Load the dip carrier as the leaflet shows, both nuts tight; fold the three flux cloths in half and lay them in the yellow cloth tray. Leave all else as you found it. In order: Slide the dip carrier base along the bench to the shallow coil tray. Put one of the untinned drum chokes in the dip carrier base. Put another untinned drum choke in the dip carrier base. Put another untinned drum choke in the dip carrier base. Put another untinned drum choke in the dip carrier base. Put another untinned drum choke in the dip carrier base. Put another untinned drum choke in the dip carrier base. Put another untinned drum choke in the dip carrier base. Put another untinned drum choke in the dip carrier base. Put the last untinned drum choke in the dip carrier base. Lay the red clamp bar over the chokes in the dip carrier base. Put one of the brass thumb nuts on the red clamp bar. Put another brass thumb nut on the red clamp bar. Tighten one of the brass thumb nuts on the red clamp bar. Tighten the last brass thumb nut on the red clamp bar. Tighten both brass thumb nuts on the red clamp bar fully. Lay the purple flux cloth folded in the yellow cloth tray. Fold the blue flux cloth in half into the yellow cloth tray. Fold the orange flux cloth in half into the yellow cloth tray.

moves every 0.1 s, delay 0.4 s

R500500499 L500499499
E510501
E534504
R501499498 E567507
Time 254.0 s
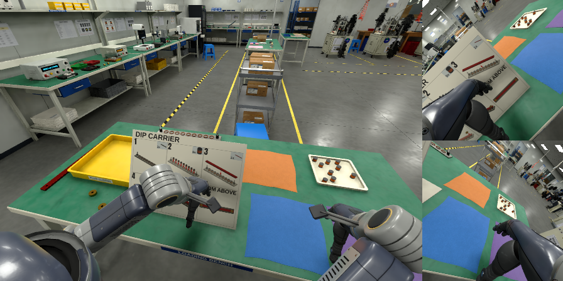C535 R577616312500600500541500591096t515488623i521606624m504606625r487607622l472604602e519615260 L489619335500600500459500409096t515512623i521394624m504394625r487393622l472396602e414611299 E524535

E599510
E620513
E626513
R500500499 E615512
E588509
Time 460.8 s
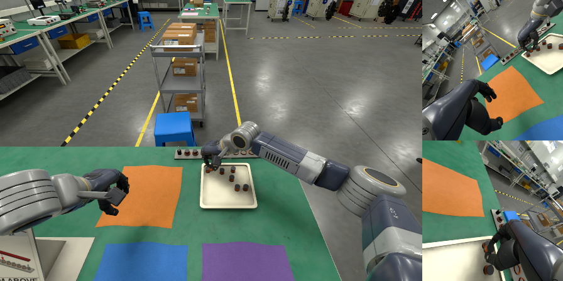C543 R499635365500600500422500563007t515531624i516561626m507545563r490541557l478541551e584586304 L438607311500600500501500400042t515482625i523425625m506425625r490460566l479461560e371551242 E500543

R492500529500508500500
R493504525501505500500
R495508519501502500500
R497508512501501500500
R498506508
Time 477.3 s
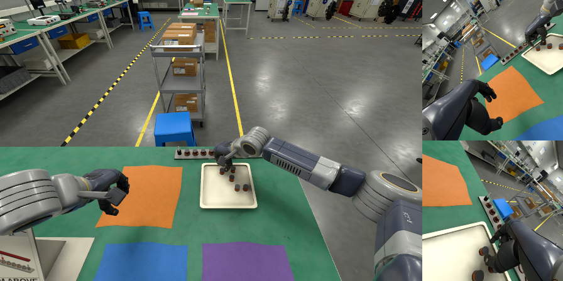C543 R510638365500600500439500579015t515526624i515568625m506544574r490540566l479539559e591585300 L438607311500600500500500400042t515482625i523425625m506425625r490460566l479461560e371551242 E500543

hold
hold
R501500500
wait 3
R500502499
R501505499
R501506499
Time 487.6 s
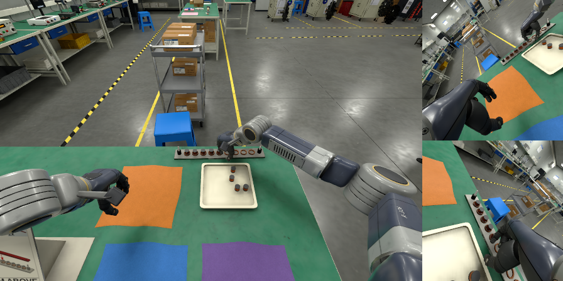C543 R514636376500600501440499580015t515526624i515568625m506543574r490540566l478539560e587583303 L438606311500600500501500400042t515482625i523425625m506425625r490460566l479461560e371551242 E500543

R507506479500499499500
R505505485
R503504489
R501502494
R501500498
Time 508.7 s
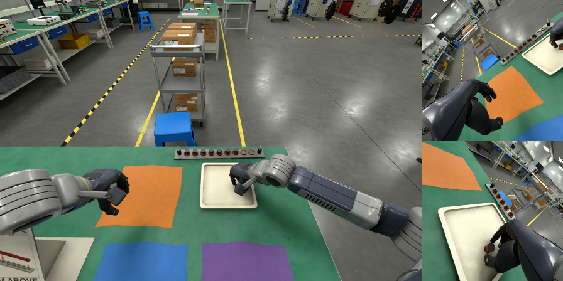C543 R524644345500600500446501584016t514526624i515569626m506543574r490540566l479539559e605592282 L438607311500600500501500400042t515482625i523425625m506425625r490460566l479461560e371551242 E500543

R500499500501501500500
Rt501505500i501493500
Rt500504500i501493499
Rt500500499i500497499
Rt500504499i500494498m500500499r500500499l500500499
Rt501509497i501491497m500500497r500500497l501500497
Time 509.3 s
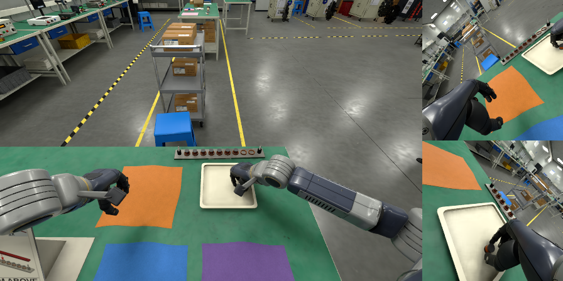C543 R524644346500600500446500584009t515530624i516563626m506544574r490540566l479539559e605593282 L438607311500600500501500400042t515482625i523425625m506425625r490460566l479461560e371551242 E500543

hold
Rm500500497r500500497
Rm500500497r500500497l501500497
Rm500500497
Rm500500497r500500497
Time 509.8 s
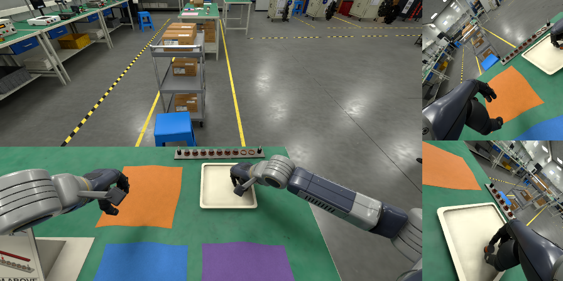C543 R524644346500600500447500584007t515530624i516560625m506544573r490540564l479539558e605593282 L438607311500600500501500400042t515482625i523425625m506425625r490460566l479461560e371551242 E500543

R500499499m500500497r500501497l500500498
R500495499
R500490499m500500497r500501497l500501498e503492503
R501485499
R501482501m500500497r500501498
R504484512
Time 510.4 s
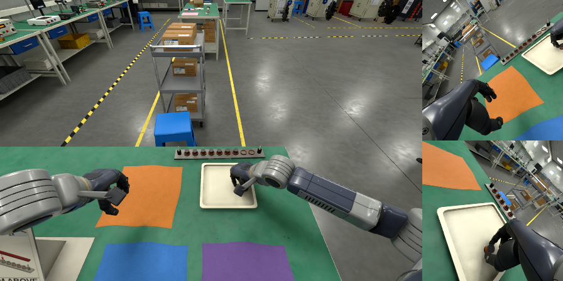C543 R524644346500600500447500585007t515530624i516560625m506544568r490540560l479539554e605593282 L438607311500600500501500400042t515482625i523425625m506425625r490460566l479461560e371551242 E500543

R506489523m500501498r499501499l500501499
R507494529500499501500
R507496530500498501500e495491512
R508498529500498500500r500502499l500501500e494491512
R508498529501498500500e492494512
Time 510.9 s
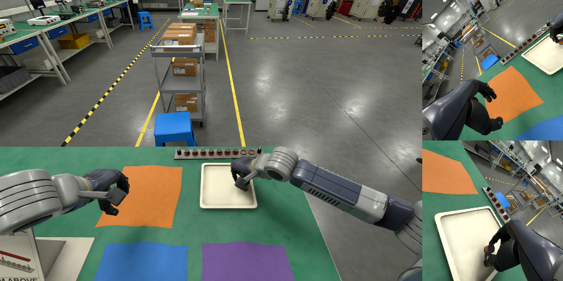C543 R524637348500600501446500584007t515530624i516560625m507544564r490541557l479540552e605588285 L438607311500600500501500400042t515482625i523425625m506425625r490460566l479461560e371551242 E500543

R508499529501498500500e491496511
R508499529500498500500e489497512
R508500529500497500500e488496513
R508500529501497500500
R507499529501498500500
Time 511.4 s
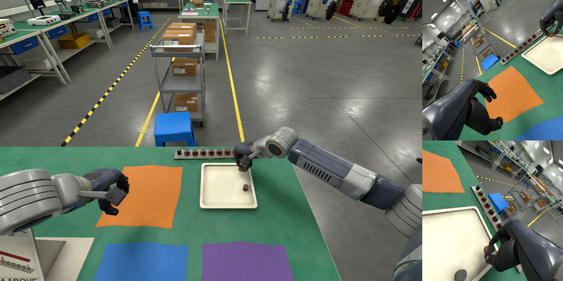C543 R528635364500600500444500583007t515530624i516560625m507545563r490543556l478542551e602584291 L438607311500600500501500400042t515482625i523425625m506425625r490460566l479461560e371551242 E500543

R507499528500498501500
R507501524
R506503520501499500500
R504503514
R503503509
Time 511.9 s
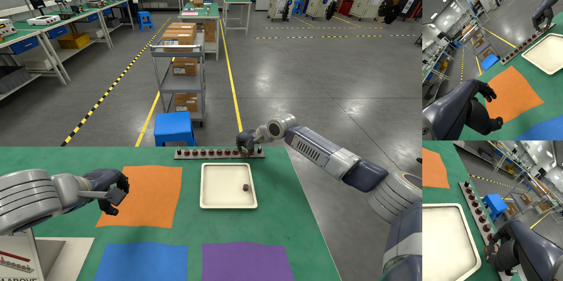C543 R532635381500600500440500580007t515530624i516560625m507545563r490543556l478542551e595582298 L438606311500600500501500400042t515482625i523425625m506425625r490460566l479461560e371551242 E500543

R502504504
R500506501
R500506499
R500505499
R501503499
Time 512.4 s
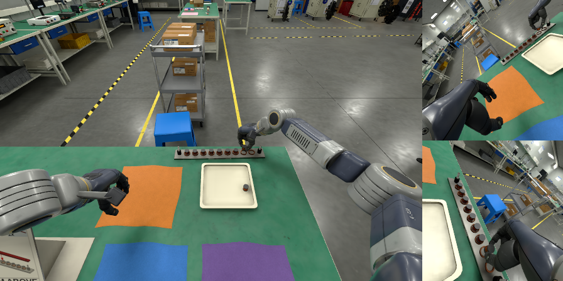C543 R535636391499600500438499579007t515530624i516560625m507545563r490543556l478542551e588582303 L438606311500600500501500400042t515482625i523425625m506425625r490460566l479461560e371551242 E500543

R500501499
hold
hold
hold
R501500499
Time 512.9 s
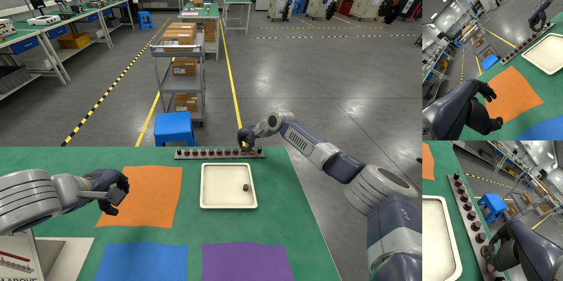C543 R535640392499600500438499579007t515530624i516560625m507545563r490543556l478542551e587584303 L438606311500600500501500400042t515482625i523425625m506425625r490460566l479461560e371551242 E500543

hold
R501501499
R501502499
R501503499
R501504499
R500504498e499498502
R500503498e499498502
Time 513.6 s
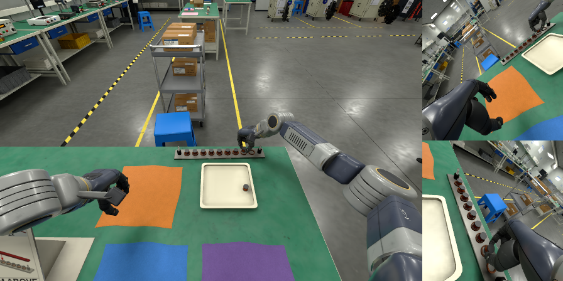C543 R535640392499600500438499579007t515530624i516560625m507545563r490543556l478542551e587584303 L438606311500600500501500400042t515482625i523425625m506425625r490460566l479461560e371551242 E500543

R501501499
hold
R501500499
hold
R500500499
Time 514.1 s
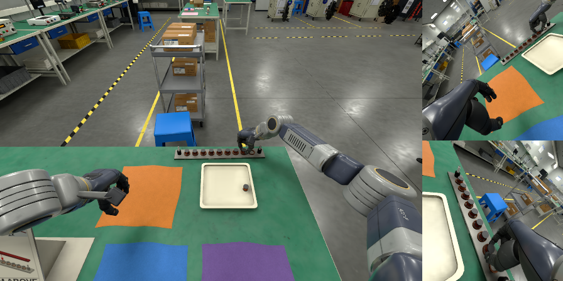C543 R535642392499600500438499579007t515530624i516560625m507545563r490543556l478542551e587584303 L438607311500600500501500400042t515482625i523425625m506425625r490460566l479461560e371551242 E500543

hold
Rt500506499i501494499
Rt500502500i500498500
Rt500499500i500501500
Rt500498500i500502500
Rt500497500i500503500
Rt500496500i499504500
Rt500498500
Rt500500499
Rt500501500i500503500m500500502r500499502l500499501
Rm500499507r500498506l501498505
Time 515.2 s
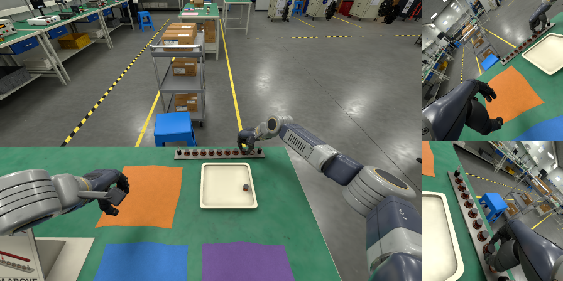C543 R535643392499600500438499579011t515528624i516562626m507545563r490543556l478542551e587585303 L438607311500600500501500400042t515482625i523425625m506425625r490460566l479461560e371551242 E500543

Rt500499501m500499505r500498504l500499504
Rm500497505r500497504l501498504
Rm500499504r500498504l501498503
R501495499m500499504l501499503
R501490498
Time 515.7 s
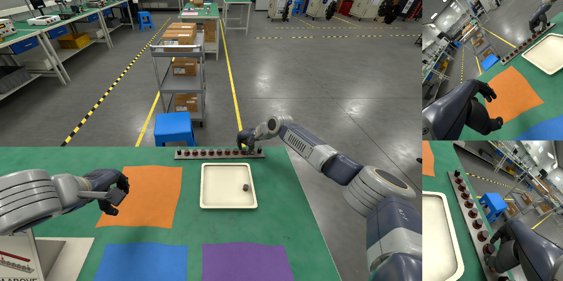C543 R535643392499600500438499579014t515527624i515568626m507544567r490542559l478540554e587585303 L438607311500600500501500400042t515482625i523425625m506425625r490460566l479461560e371551242 E500543

R500486495m500500502r500500502l500500501
R499484490m500501502l500500501
R498486480500501500500r500501501
R498490471500503500500r500501501l500501501
R498496466499505500500e522498484
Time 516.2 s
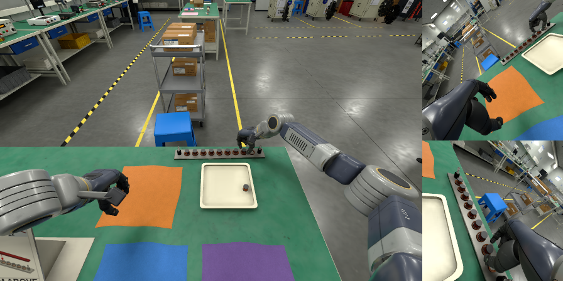C543 R536640391499600500439499579015t515526625i515568626m507542572r490539564l479539558e587584302 L438607311500600500501500400042t515482625i523425625m506425625r490460566l479461560e371551242 E500543

R498499465499507500500
R498500466500509500500
R497501466500509500500
R497501466499508500500
R497501466499508500500e510503487
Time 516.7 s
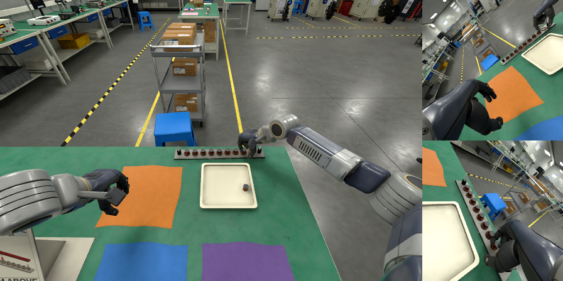C543 R534635378500600500443500582015t515526625i515568626m507543574r490540566l478539560e597582297 L438606311500600500500500400042t515482625i523425625m506425625r490460566l479461560e371551242 E500543

R497501466499509500500e509504487
R498502467499508499500e507507487
R498504471499505499500e505507489
R498505477
R499505484
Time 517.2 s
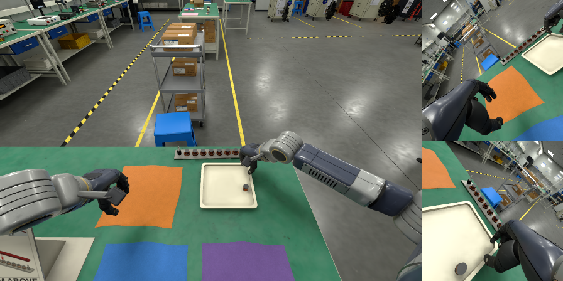C543 R533636360500600500457500591015t515526625i515568626m507543574r490540566l478539560e605584287 L438606311500600500500500400042t515482625i523425625m506425625r490460566l479461560e371551242 E500543

R500503490
R500502493
R500501496
R500500498
hold
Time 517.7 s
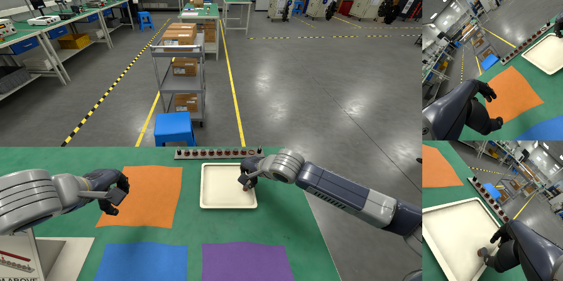C543 R532638348501600500463501593015t515526625i515568626m507543574r490540566l478539560e608588281 L438607311500600500500500400042t515482625i523425625m506425625r490460566l479461560e371551242 E500543

hold
R500502498501500501500
R500504497
R500505497
R500506498
R500506498
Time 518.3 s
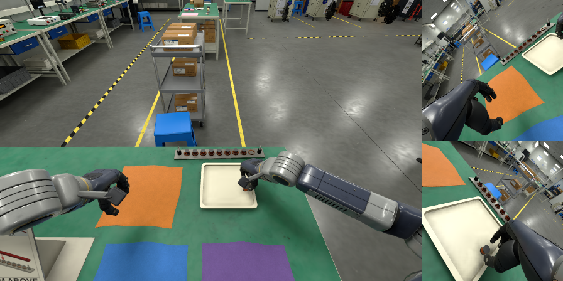C543 R532639346500600500463501593015t515526625i515568626m507543574r490540566l478539560e608589280 L438607311500600500501500400042t515482625i523425625m506425625r490460566l479461560e371551242 E500543

R501506499
R501506499
R500505499
hold
hold
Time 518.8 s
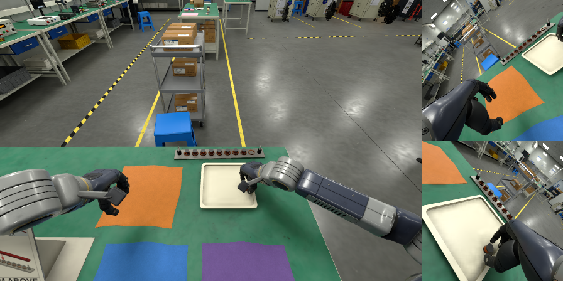C543 R531642345500600500463500593015t515526625i515568626m507543574r490540566l478539560e608591278 L438607311500600500501500400042t515482625i523425625m506425625r490460566l479461560e371551242 E500543

hold
R501500500500499500500t500506500i500493500
hold
R501500499t500506500i501493500
Rt500506500i501493500
Rt500504499i501494499
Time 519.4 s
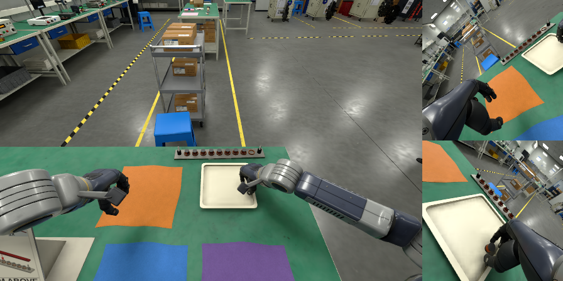C543 R531644345500600500463500593015t515526625i515568626m507543574r490540566l478539560e608592278 L438607311500600500501500400042t515482625i523425625m506425625r490460566l479461560e371551242 E500543

Rt501508497i501490496m500500498r500500498l501500498
Rt501509497i501490496m500500497r500500497
Rt501512497i501489497m500500497l501500497
Rm500500497r500500497
Rm500500497r500500497l501500498
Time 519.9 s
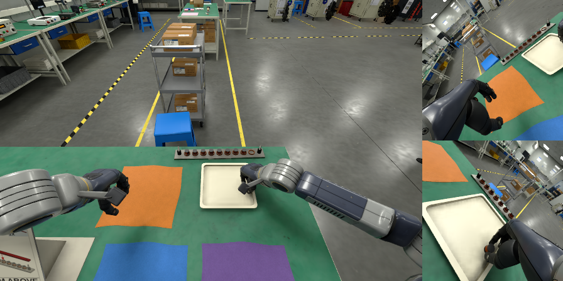C543 R532644346500600500462500593007t515530625i516561627m507543574r490540566l478539560e608592278 L438607311500600500501500400042t515482625i523425625m506425625r490460566l479461560e371551242 E500543

Ri502489497m500500497r500500497l500500498
hold
Rm500500497r500500497l500500498
R501496499
R500490499t502511497m500500497r500501497l500501498
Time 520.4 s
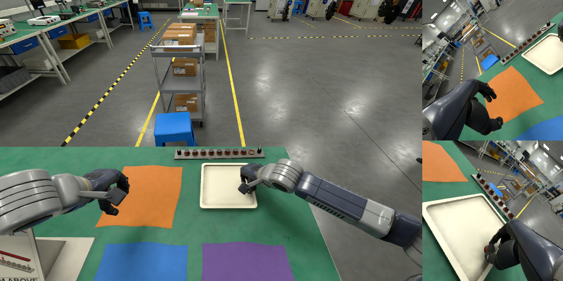C543 R532644345500600500462500593006t515531625i515561626m507544569r490540561l479539556e608592278 L438607311500600500501500400042t515482625i523425625m506425625r490460566l479461560e371551242 E500543

R500484500e503490505
R501482502m500501497l500501498e502488507
R504484512e500489509
R506489523r499501499l500501499e497489512
R508494529500497500500e496489513
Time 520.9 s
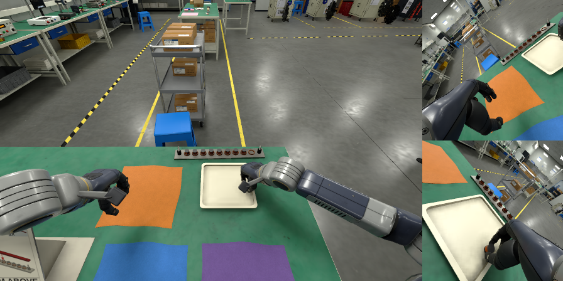C543 R532642345500600500463500593006t515531625i516561626m507544565r490540558l479540553e608592278 L438607311500600500501500400042t515482625i523425625m506425625r490460566l479461560e371551242 E500543

R509496530501494500500e496490512
R508497529501492500500r500502499
R508498529500490500500
R509499529500489500500
R509499529501489500500
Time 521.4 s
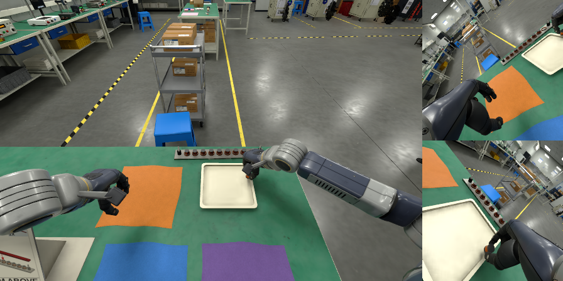C543 R535635356500600500460500592007t515531625i516561626m507545563r490542556l478541551e608585283 L438607311500600500501500400042t515482625i523425625m506425625r490460566l479461560e371551242 E500543

R508499529501489500500
R508499529501489500500
R509499529501489500500e482498518
R509500529500490500500e479497519
R507501525501493500500e480499517
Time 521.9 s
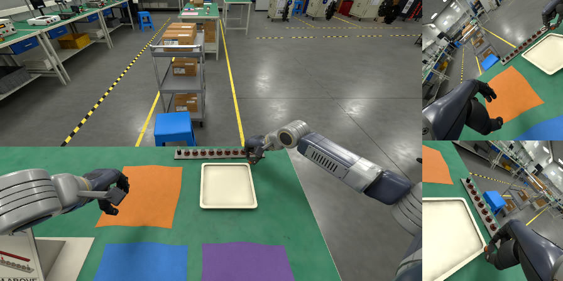C543 R539635373500600500443500582007t515531625i516561626m507545563r490543556l478541551e604582290 L438606311500600500501500400042t515482625i523425625m506425625r490460566l479461560e371551242 E500543

R506504519
R505504514
R503503509
R502504504500500500500
R501505501
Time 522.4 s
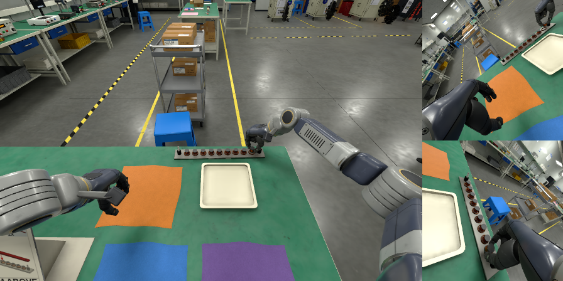C543 R543635388500600500430500571006t515531625i516561626m507545563r490543556l478541551e594581299 L438606311500600500501500400042t515482625i523425625m506425625r490460566l479461560e371551242 E500543

R500506499
R501505499
R501503499
R500501499
hold
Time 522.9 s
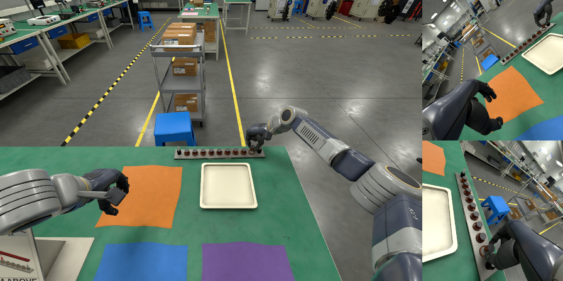C543 R544638392500600500430500571006t515531625i516561626m507545563r490543556l478541551e589582302 L438606311500600500501500400042t515482625i523425625m506425625r490460566l479461560e371551242 E500543

hold
R501500499t503511497
R501501499
R500502499
R500502499
R500503499
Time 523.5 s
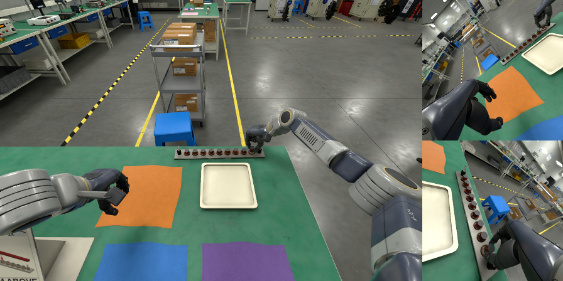C543 R544640392500600500430500571007t515531625i516561626m507545563r490543556l478541551e589583302 L438606311500600500501500400042t515482625i523425625m506425625r490460566l479461560e371551242 E500543

R500504499
R500504498
R500502498
R500501499
R500502499
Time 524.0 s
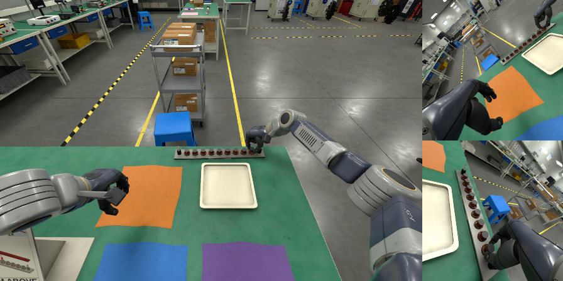C543 R544641392500600500430500571007t516531625i516561626m507545563r490543556l478541551e588583302 L438606311500600500501500400042t515482625i523425625m506425625r490460566l479461560e371551242 E500543

hold
hold
R500500499
hold
hold
hold
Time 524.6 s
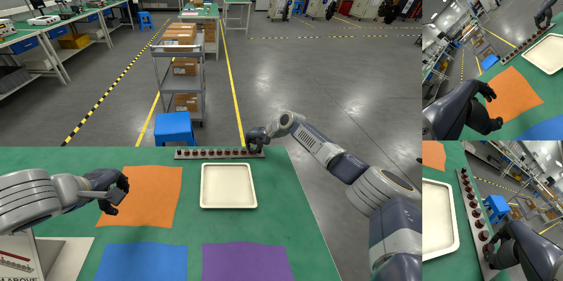C543 R544642392500600500430499571007t516531625i516561626m507545563r490543556l478541551e588584302 L438606311500600500501500400042t515482625i523425625m506425625r490460566l479461560e371551242 E500543

R500499499
hold
Rt500511497
hold
Rt500508498i501492497
Rt501502499i500498499
Rt501499500i500501500
Rt501498500i500502500
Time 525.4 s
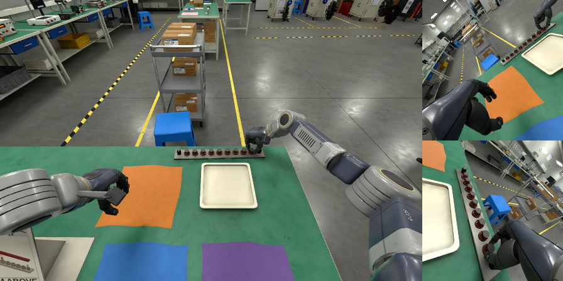C543 R544642392500600500430500571007t516531625i516561626m507545563r490543556l478541551e588584302 L438606311500600500501500400042t515482625i523425625m506425625r490460566l479461560e371551242 E500543

Rt501497500i500503500
Rt500496500i499505500m500500501
Rt499493500i499508500m500498504r500499502l500499504
Rt499496500m500499507r500498506l500499503
Ri500503499r500498504l501498506
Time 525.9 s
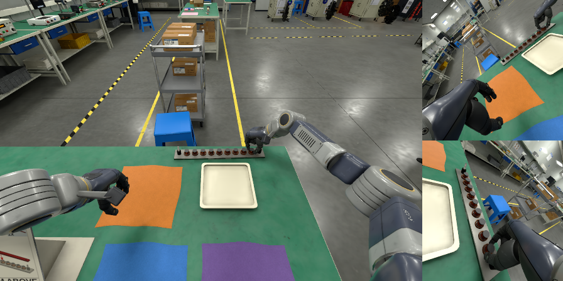C543 R544642392500600500430500571009t516529625i516562626m507545563r490543556l478541551e588584302 L438606311500600500501500400042t515482625i523425625m506425625r490460566l479461560e371551242 E500543

Rm499500506r500498506l501499504
Rt499500500m499500505r500499505l500500503
Rm500500502l500500502
Rm500501502r500500502
Rr500500501
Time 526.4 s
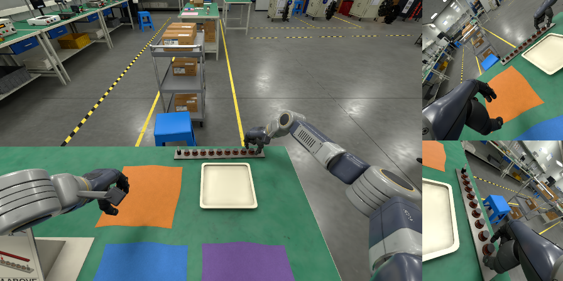C543 R544642392500600500430500571019t516523625i515571626m507543569r490541560l478540555e588584302 L438606311500600500501500400042t515482625i523425625m506425625r490460566l479461560e371551242 E500543

Rr500500501l501500501
R501495499
R501489499
R501482498
R501477497
R500473492500502500500
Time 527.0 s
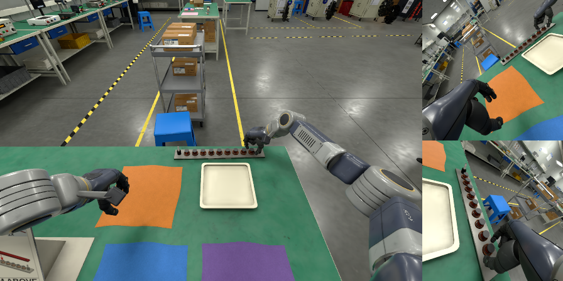C543 R544642392500600500430500571019t515523625i515571625m506544574r490540566l479539559e588584302 L438606311500600500501500400042t515482625i523425625m506425625r490460566l479461560e371551242 E500543

R500473484500505500500
R501476475500508500500e525488486
R501479469500510499500e527487482
R501483467499510500500e524489481
R502485466499510500500
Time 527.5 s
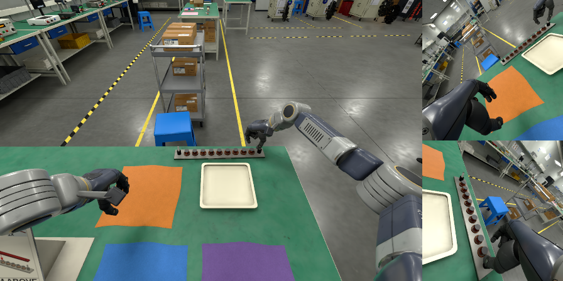C543 R544631390500600500431500573019t515523625i515571625m506544574r490540566l479539559e592580301 L438606311500600500501500400042t515482625i523425625m506425625r490460566l479461560e371551242 E500543

R505488465499510500500
R508489465500509500500
R508490465500509500500e519495476
R508490464499509500500e517493477
R508490465499510500500e515493478
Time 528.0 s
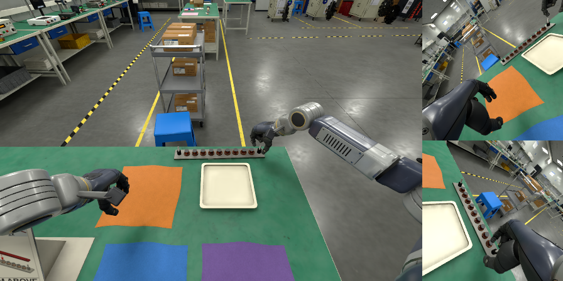C543 R545621373501600500446500584019t515523625i515571625m506544574r490540566l479539559e606574291 L438606311500600500501500400042t515482625i523425625m506425625r490460566l479461560e371551242 E500543

R508490465500510500500e514496476
R508490465500509500500e512495477
R508490465499509500500e511494478
R508491465499509500500e510496477
R508490465499509500500e509495477
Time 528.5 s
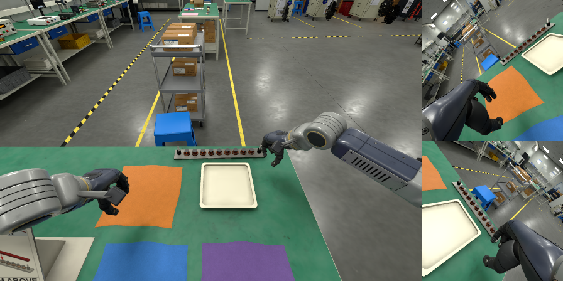C543 R550615354501600501463500593019t515523625i515571625m506544574r490540566l479539559e616571277 L438606311500600500500500400042t515482625i523425625m506425625r490460566l479461560e371551242 E500543

R508490465500509500500e508495476
R508490465500509500500e507497475
R508490465499510500500e507495476
R508491466499509500500e505494477
R507492470500508500500e504495477
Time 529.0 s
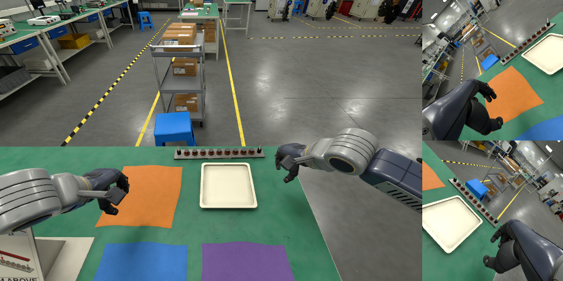C543 R554610335501600500480500598019t515523625i515571625m506544574r490540566l479539559e622569264 L438606311500600500501500400042t515482625i523425625m506425625r490460566l479461560e371551242 E500543

R506494476500506500500
R504496483499504500500
R502497489499503500500
R501498493
hold
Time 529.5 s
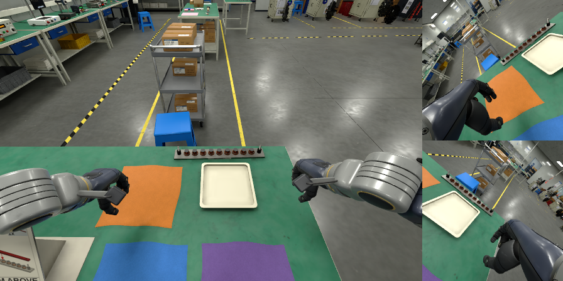C543 R558606317500600501496499600019t515523625i515571625m506544574r490540566l479539559e625567250 L438607312500600500501500400042t515482625i523425625m506425625r490460566l479461560e371551243 E500543

R500499498
hold
hold
hold
B496500500
B487500500
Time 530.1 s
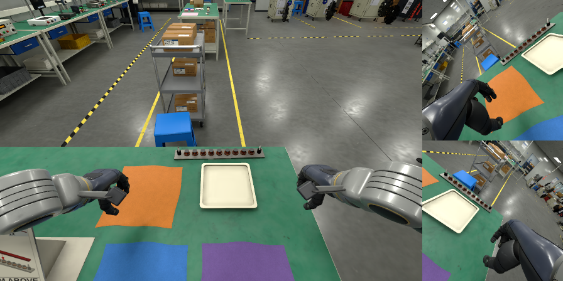C543 R559605313500600500500500600019t515523625i515571625m506544574r490540566l479539559e626566245 L438607312500600500501500400042t515482625i523425625m506425625r490460566l479461560e371551243 E500543

B475500500
B462500500
B452500500
B445500500
B440500500
B437500500
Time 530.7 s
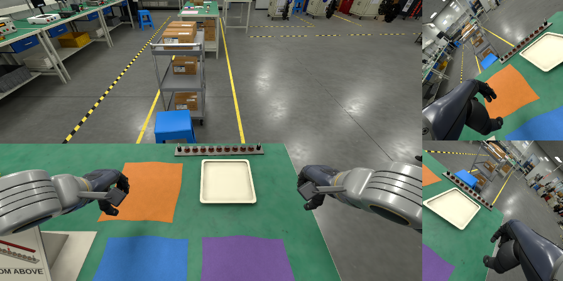C543 R559605312500600500500500600019t515523625i515571625m506544574r490540566l479539559e626566245 L438607310500600500500500400042t515482625i523425625m506425625r490460566l479461560e371551242 E500543

B438500500
B442500500
B448500501
B456500501
B465500500
